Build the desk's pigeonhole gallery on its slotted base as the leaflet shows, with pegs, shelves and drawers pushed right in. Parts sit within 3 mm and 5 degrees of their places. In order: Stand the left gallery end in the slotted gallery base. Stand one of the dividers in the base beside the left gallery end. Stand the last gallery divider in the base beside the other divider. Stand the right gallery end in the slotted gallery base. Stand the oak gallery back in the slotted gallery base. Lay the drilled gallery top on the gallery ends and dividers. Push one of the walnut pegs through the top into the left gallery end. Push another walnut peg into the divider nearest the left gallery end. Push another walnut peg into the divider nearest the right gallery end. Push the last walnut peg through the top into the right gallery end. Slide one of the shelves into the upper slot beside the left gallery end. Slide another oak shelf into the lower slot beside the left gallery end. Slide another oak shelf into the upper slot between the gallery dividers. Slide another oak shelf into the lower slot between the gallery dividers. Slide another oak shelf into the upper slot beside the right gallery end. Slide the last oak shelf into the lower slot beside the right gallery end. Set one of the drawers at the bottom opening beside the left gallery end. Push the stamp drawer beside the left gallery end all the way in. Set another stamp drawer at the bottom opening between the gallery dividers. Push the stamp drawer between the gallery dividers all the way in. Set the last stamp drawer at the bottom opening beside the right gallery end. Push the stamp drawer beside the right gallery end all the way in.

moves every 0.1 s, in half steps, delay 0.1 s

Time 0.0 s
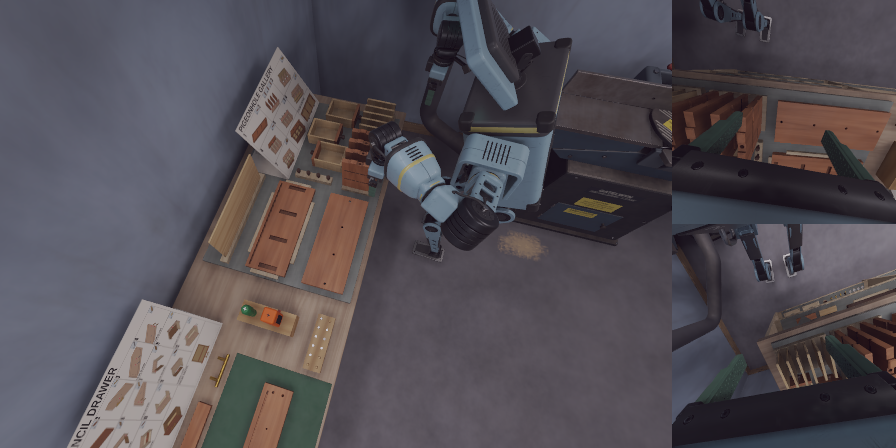C568 R579726465500600501459500409110e598684538 L527736382500600500459500409110e569676318

hold
R502492500e484522497 L500492500
R502478500500500502500e466548489 L502476500500500502500e506478498
R500468500e463550481 L502466500e508464500
R500472500e471542479 L500472500e504462502
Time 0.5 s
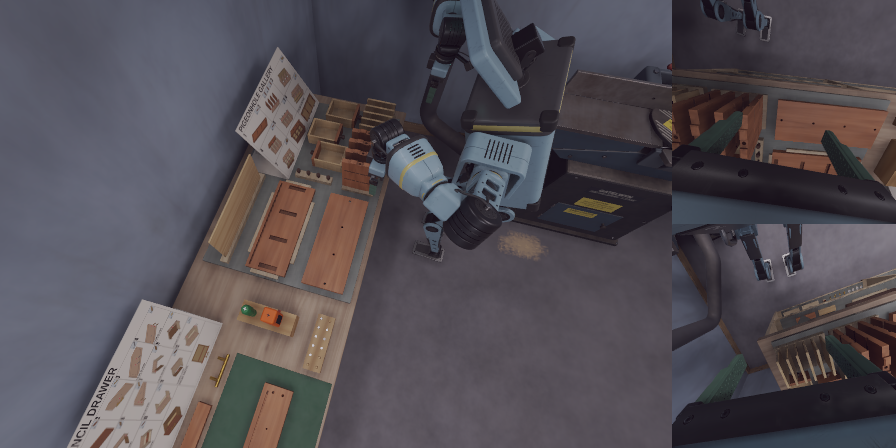C568 R579722465499600501459500409110e595689537 L528732382499600500459500409110e570674318

R498488500500500498500e477546479 L498488500500500498500e498474504
R496502502e483538487 L498502500e496492504
Re492518494 Le496502502
L500500500
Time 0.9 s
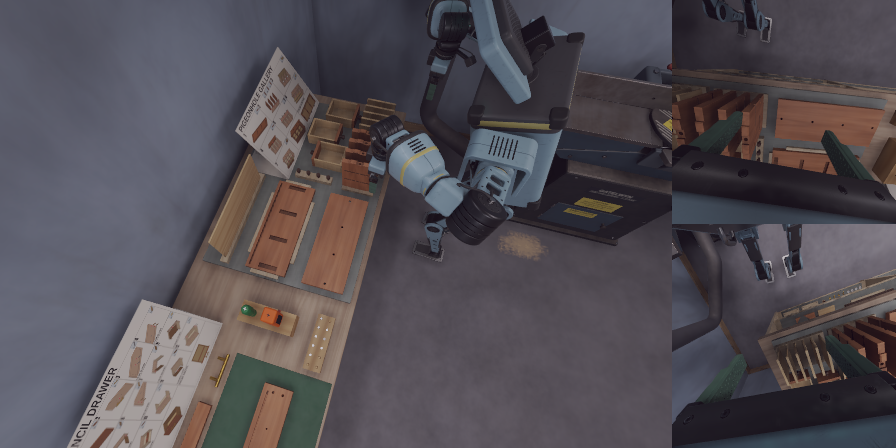C568 R578720465500600500459500409110e590698534 L527731382500600500459500409110e570668319

hold
hold
B500501499
B499503498
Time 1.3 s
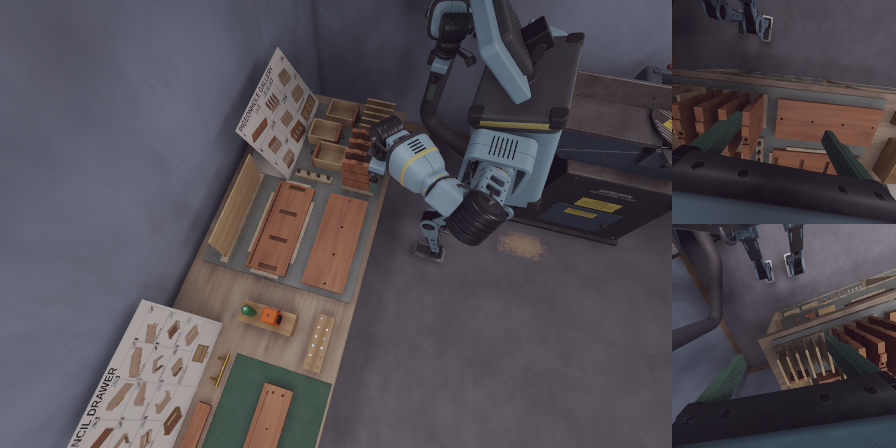C568 R579720465500600501459500409110e590698533 L527730382500600500459500409110e570669319

B498506496
B498509493
B497512490
B496515488
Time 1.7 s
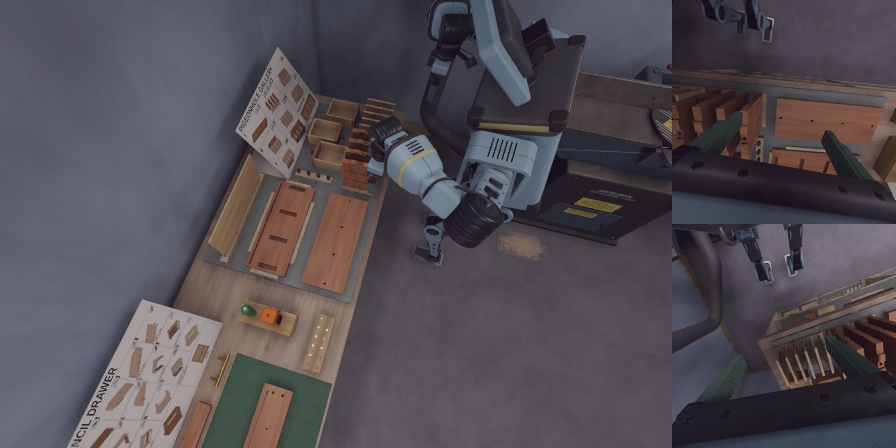C568 R579720463499600501458500409110e591698532 L526730381500600500457500410110e568669317

R500500498 B496518486
B495520484
B494523483
B494525481
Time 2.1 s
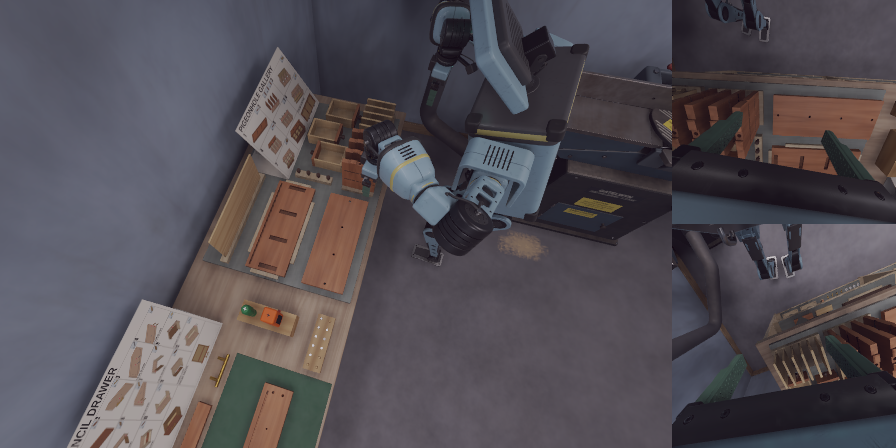C568 R579720458500600500453500412110e594698526 L522730378500600500453500412110e562669313

B494527479
B493530477
B493532475
B492533474
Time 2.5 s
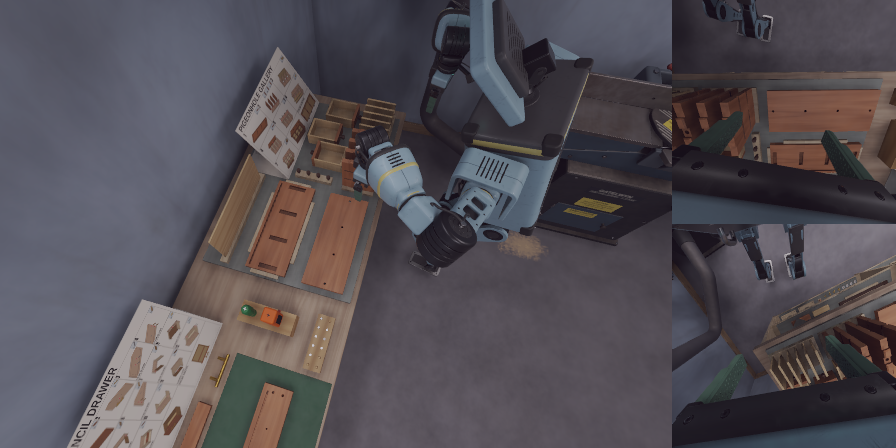C568 R578720449500600500448500415110e597698517 L516730374500600500447500415110e552669306

B492534473
B492536472
B492537471
B491538471
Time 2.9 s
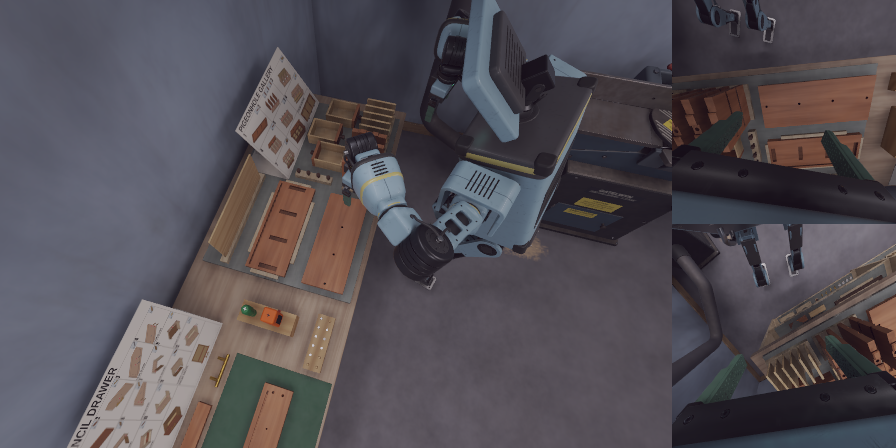C568 R577720439500600501441500420110e602698505 L509730369500600500440500420110e539669299

B491539471
B491539470
B491539470
B491539470
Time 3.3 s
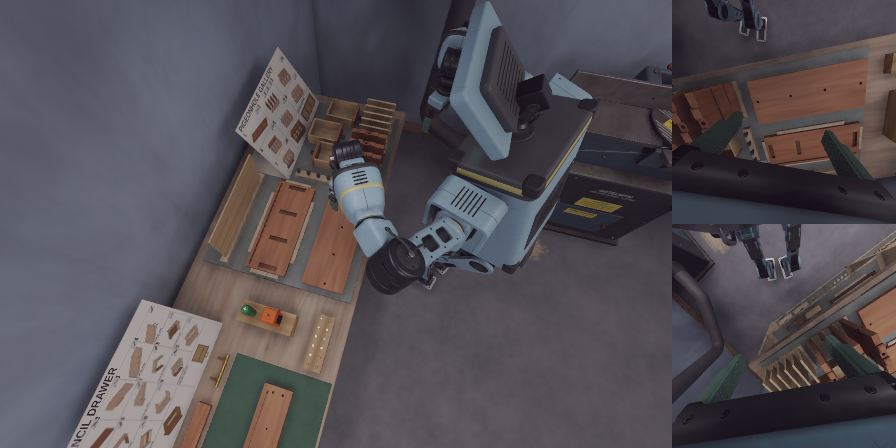C568 R574720428500600501433500425110e605698492 L500730365500600500433500426110e524669292

B491538470
B491538470
B492537471
B492536472
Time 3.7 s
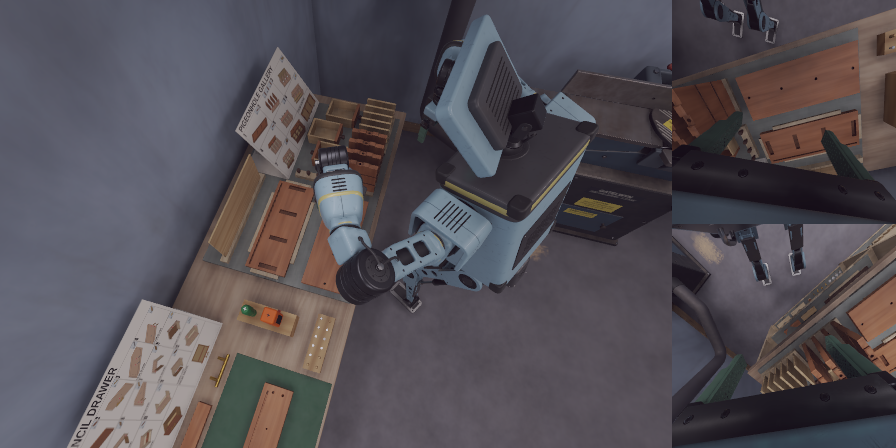C568 R571720418500600501427500432110e607698478 L491730361500600500427500432110e508669287

B492535473
B492534474
B492532475
B493530477
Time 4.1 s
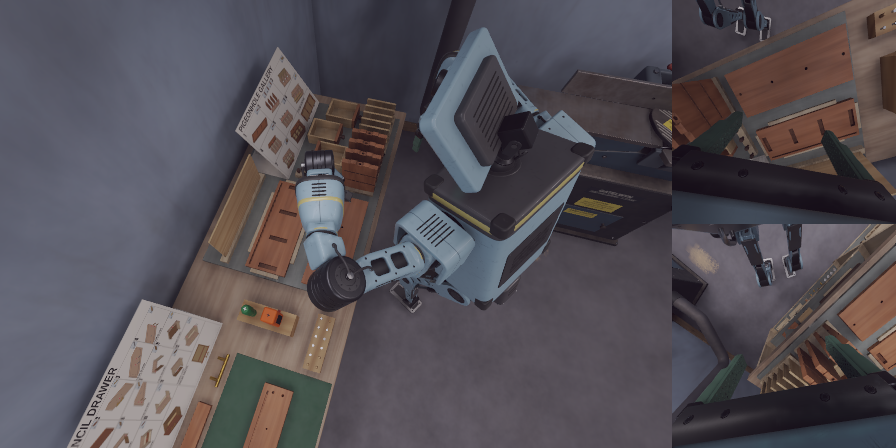C568 R567720408500600501421500438110e608698466 L483730359500600500421500438110e493669283

B494528478
B494526480
B494523482
B495521484
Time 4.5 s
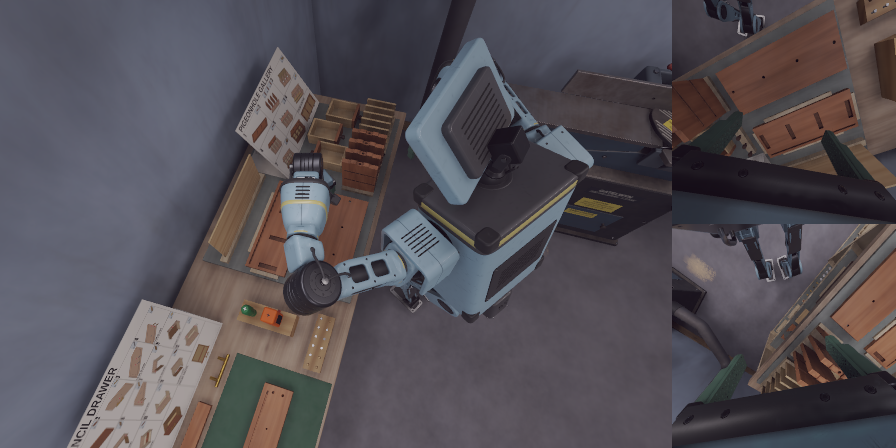C568 R563720402500600501418500443110e608698455 L476730358500600500417500444110e481669281

B496518485
B496516488
B497513490
B497510492
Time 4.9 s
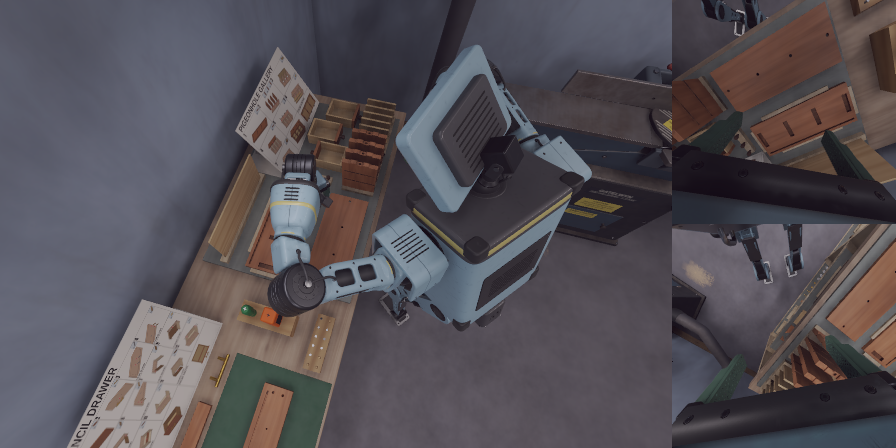C568 R560720397500600501415500447110e608698449 L471730357500600500415500447110e473669280

B498507495
B499504497
hold
hold
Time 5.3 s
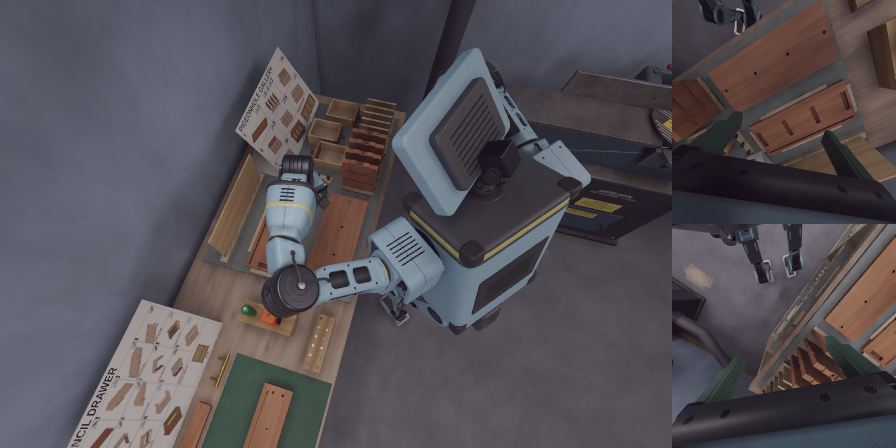C568 R559720396500600501414500448110e607698446 L470730357500600500414500448110e469669280

hold
hold
hold
hold
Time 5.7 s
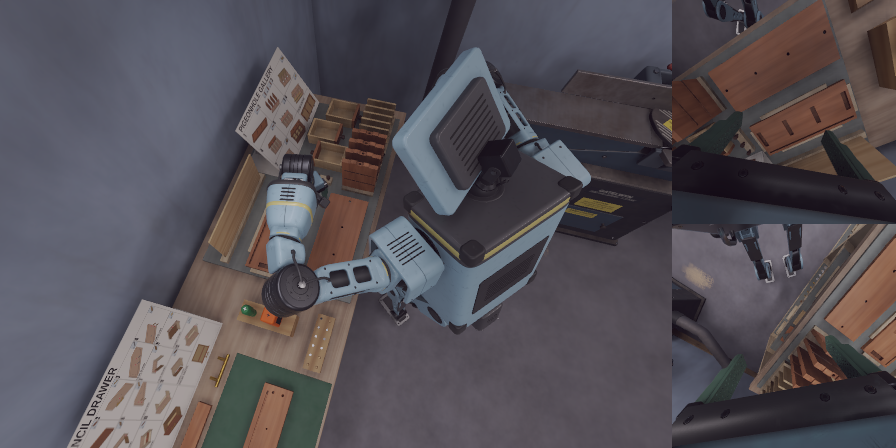C568 R559720396500600501414500448110e608698446 L470730357500600500414500448110e469669280

hold
R506500508e514494505
R515502519502500502500e530484509
R527502537506500504500e559476518
R540504553508500506500e581468519
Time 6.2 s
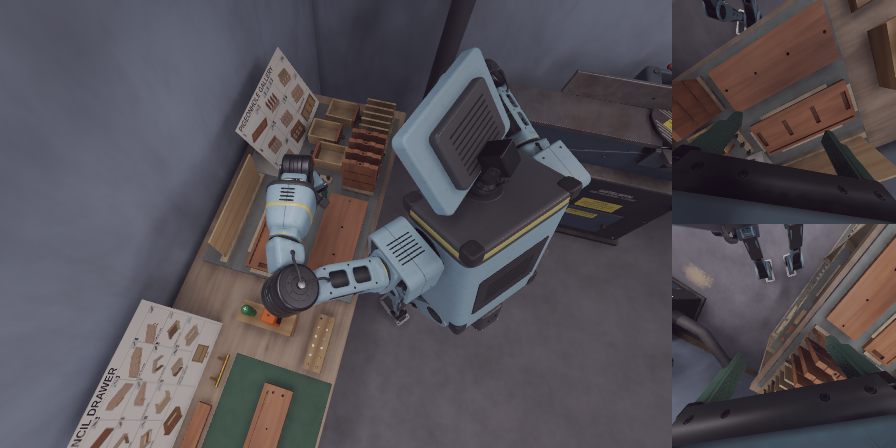C568 R561720398499600501414500448110e611697447 L470730357500600500414500448110e469669280

R551502568510500506500e609462520
R557504578512500508500e623460511
R559502580512500508500e632462503
R559504580512500508500e626476495
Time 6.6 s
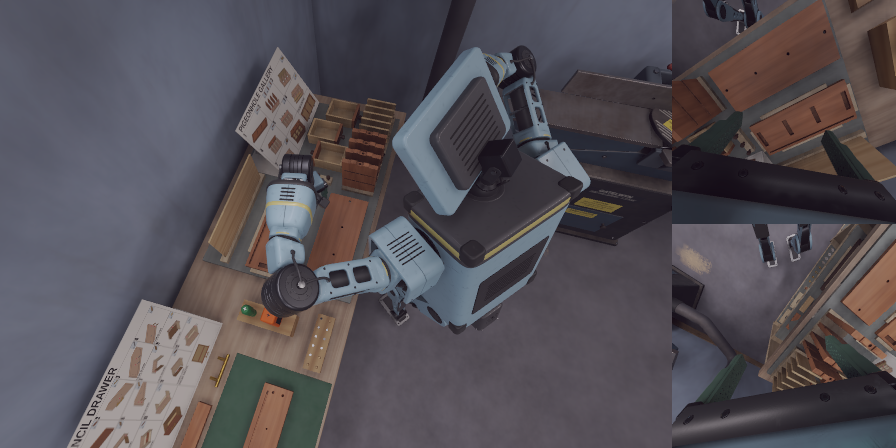C568 R571720412495599509414500448110e634689451 L470730357500600500414500448110e469669280

R557500580512500508500e616496492
R559504580512500508500e598522492
R559504582512500508500e594534490
R557502582512500508500e589532485
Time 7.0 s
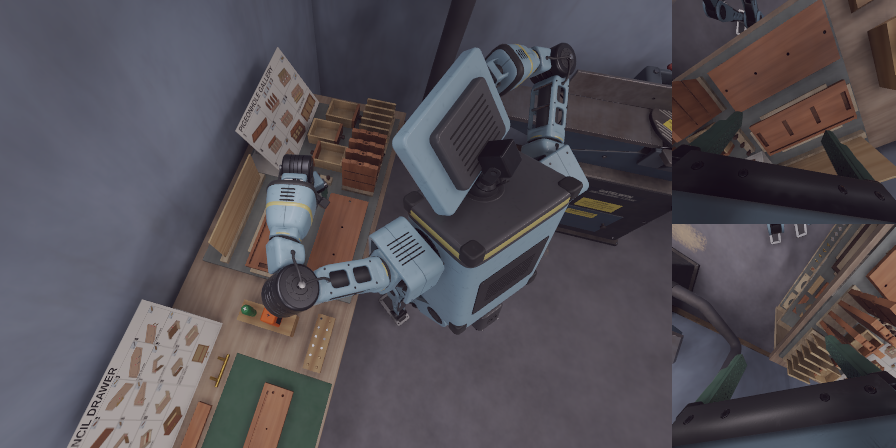C568 R585722430489598518415500448110e659688449 L470730357500600500414500448110e469669280

R559504580512500506500e585532481
R559504580512500506500
R557502580512500508500
R557502580512500508500
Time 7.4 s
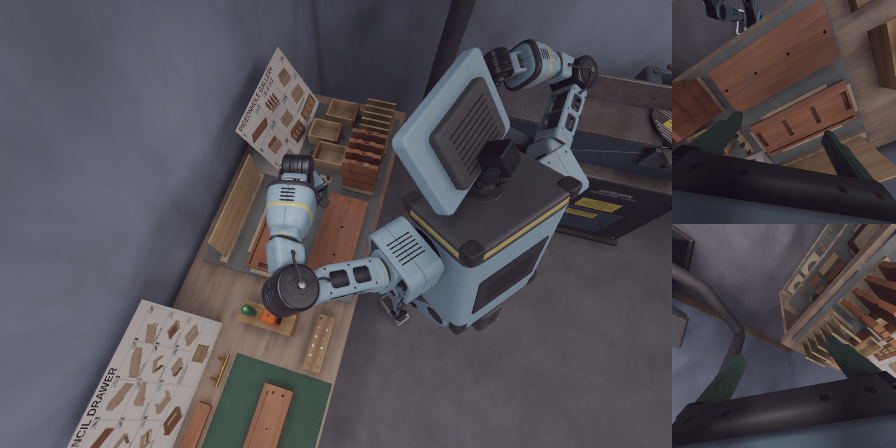C568 R598722448484595526415500448110e679696445 L470730357500600500414500448110e469669280

R553502572512500506500
R542502558510500506500
R530500541508500504500
R519500525
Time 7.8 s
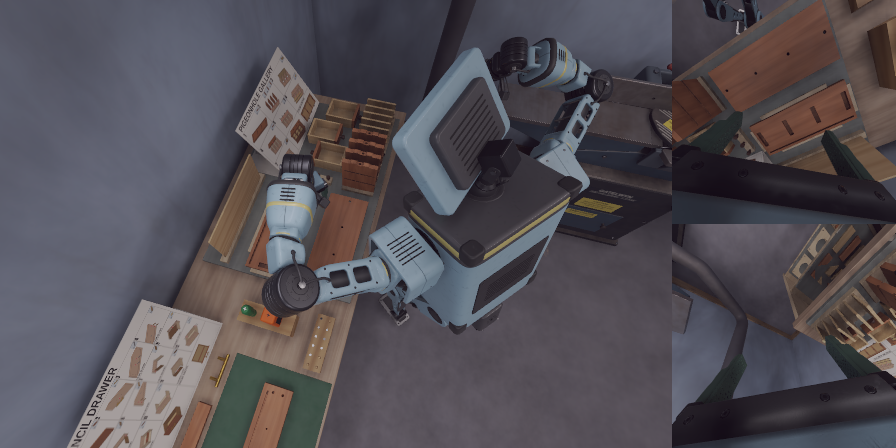C568 R609723463479592534415500447110e692703438 L470730357500600500414500448110e469669280

R508500512502502502500
hold
hold
R500500500
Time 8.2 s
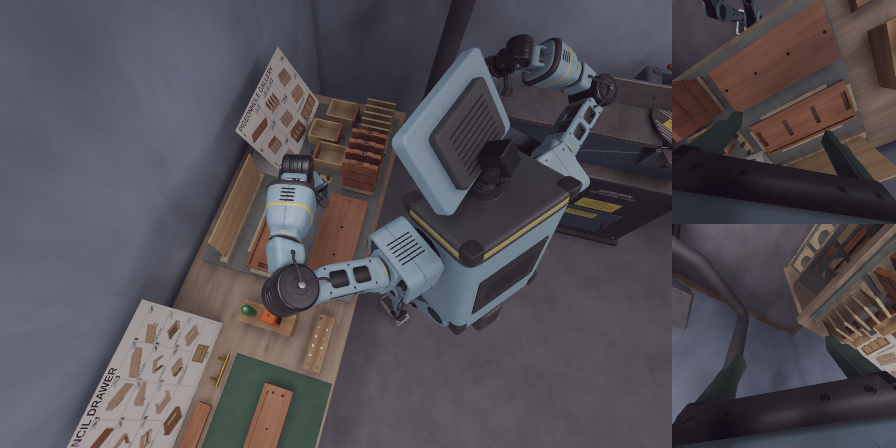C568 R612723467478591536415500448110e694704436 L470730357500600500414500448110e469669280

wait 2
L500500498500498500500
L500498496502496498500
L500498494502494498500
L500498490502492498500
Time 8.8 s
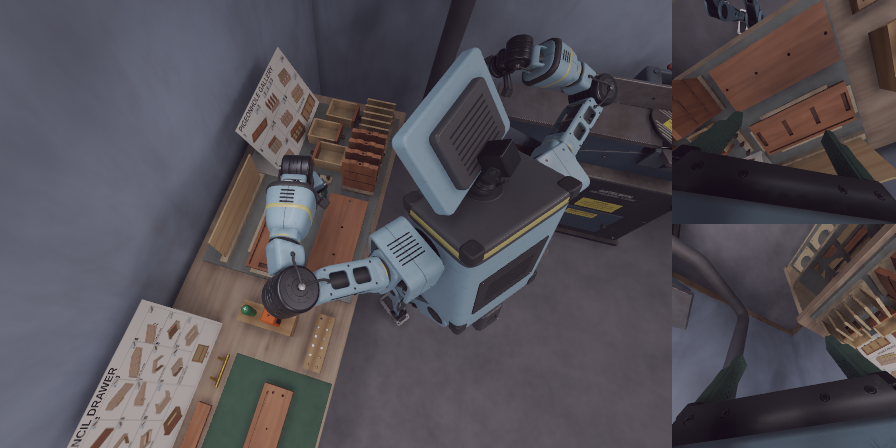C568 R612723467478591536415500448110e694704436 L470730356501600501415501447110e469669279

L500498488504490496500e503506482
L499498486504488494500e503508478
L499498484504486494500e503514476
L501500484504484492500e501518474
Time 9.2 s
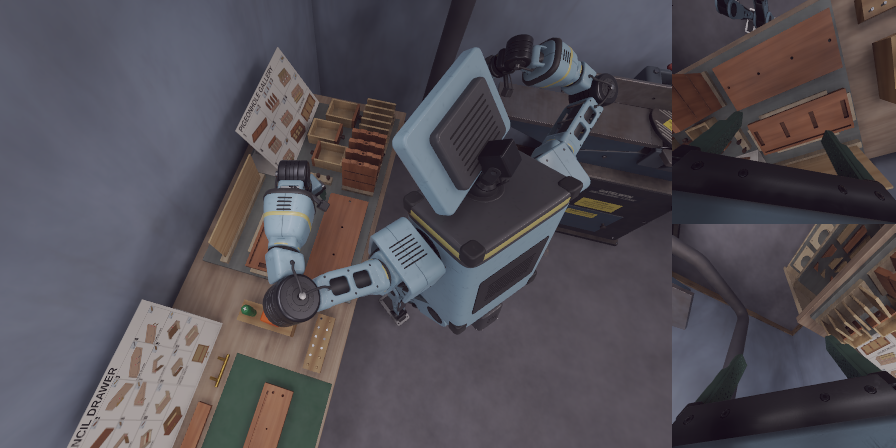C568 R612723467478591536415500448110e694704436 L470729353504600503420505440110e470671275

L503498484506482490500e501522472
L505498484506482490500e501524470
L509502484506482488500e501528470
L511500484505480486500
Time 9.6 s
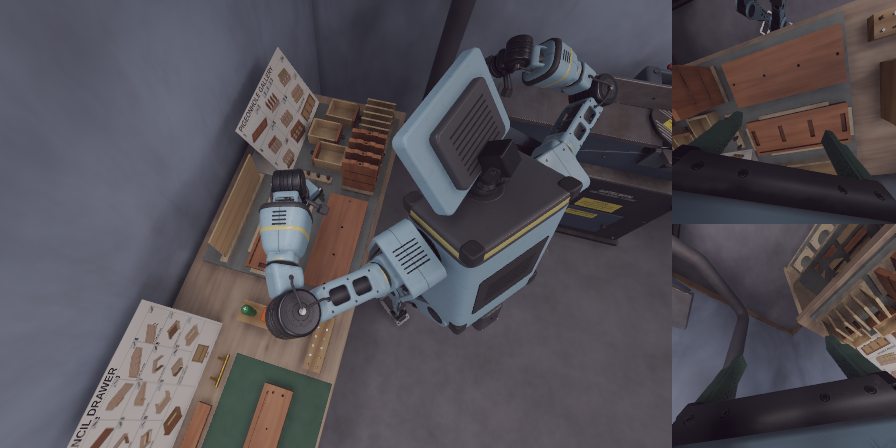C568 R612723467478591536415500448110e694704436 L471729350511599509430514430110e470676269

L513502485505480486500
L518502489505482484500
L520502493505482482500e495542478
L522502495505484482500e491550480
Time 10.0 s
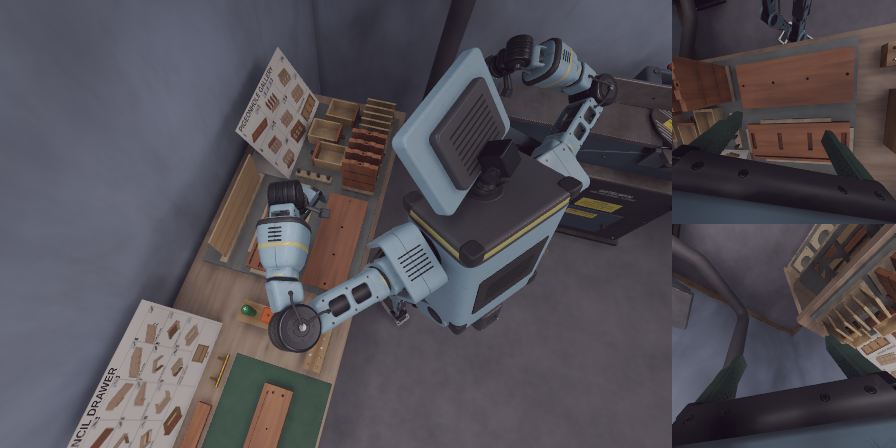C568 R612723467478591536415500448110e694704436 L475730347522596516445526421110e469686262

L526504497505486480500e491548484
L530502499503486480500e492546490
L532502503503488480500e490548494
L534500507503492480500e486550503
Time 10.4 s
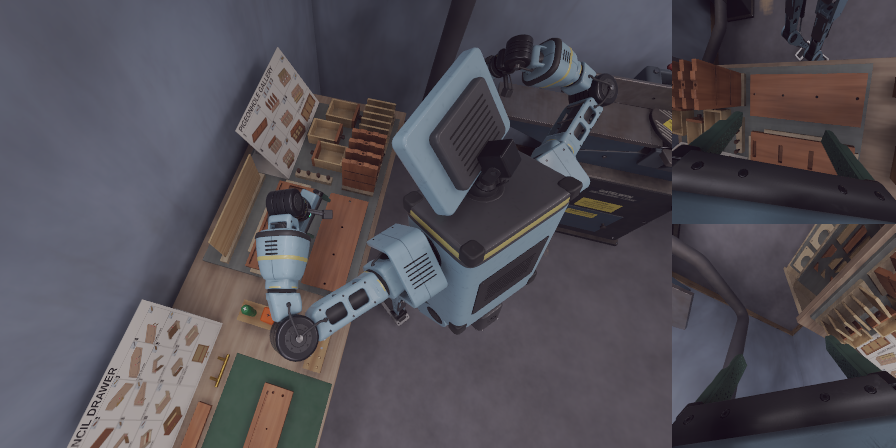C568 R612723467478591536415500448110e694704436 L481730347533592522457535417110e468694260

L536496509501494480500e484544511
L540498510499496480500e483542517
L540494510497498482500e481538521
L542492510495500484500e481530527
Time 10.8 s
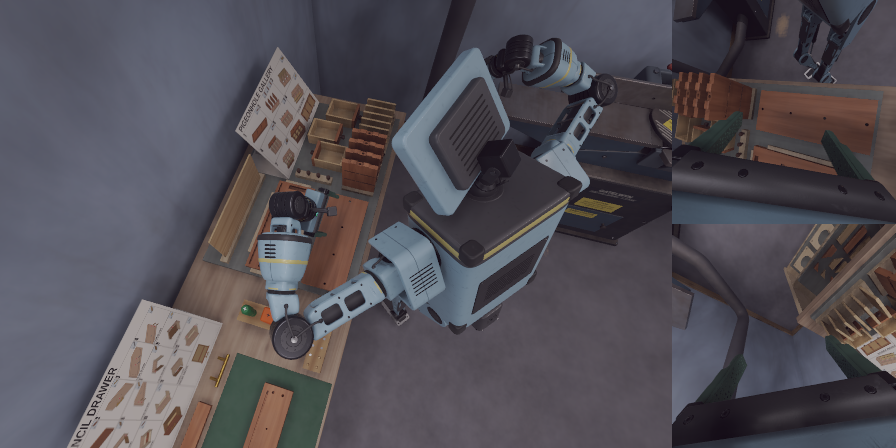C568 R612723467478591536415500448110e694704436 L490729349547585524467542415110e464706263

L542492510495500486500e479526529
L542492508493502486500e481526533
L542488506494504488500e479522535
L540490506492504492500
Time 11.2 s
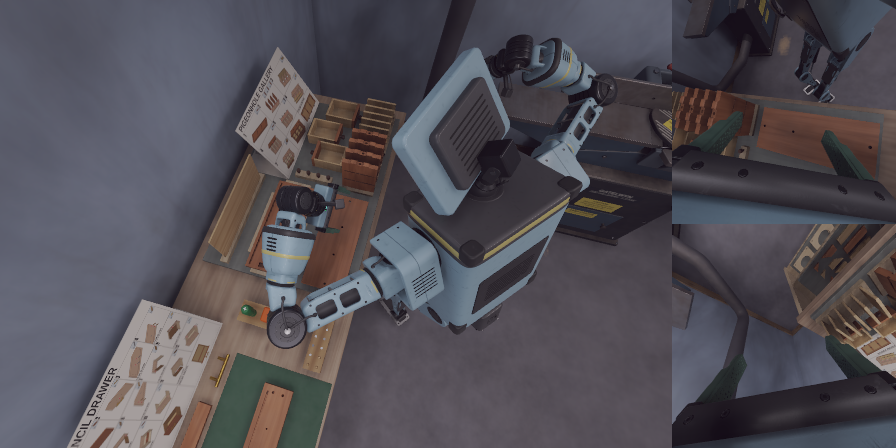C568 R612722467478591536415500448110e694704436 L499727351554582520470541414110e461710268

L538492505490506494500
L536490503490506496500e484502541
L536490501490504498500e489476524
L536488499490504500500e491472526
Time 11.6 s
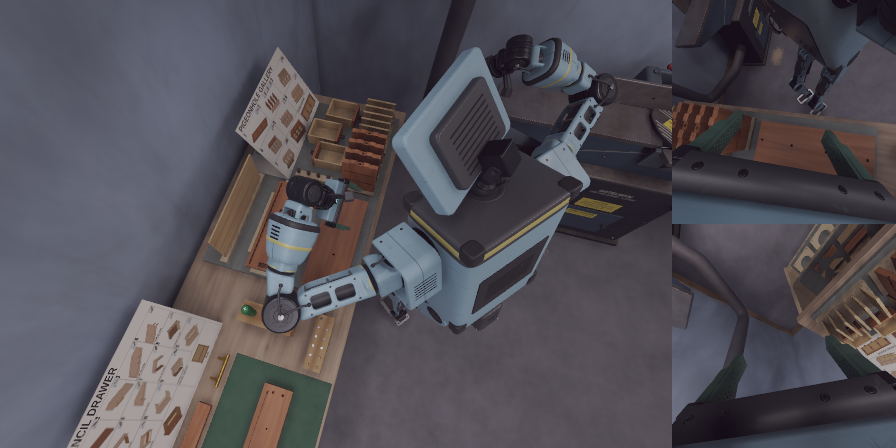C568 R612723467478591536415500448110e694704436 L507726352557581512468535412110e457714277

L536488497488506500500e489478534
L528490497488504502500e491482532
L524494495488502504500e493484530
L520494495490502506500e495480528
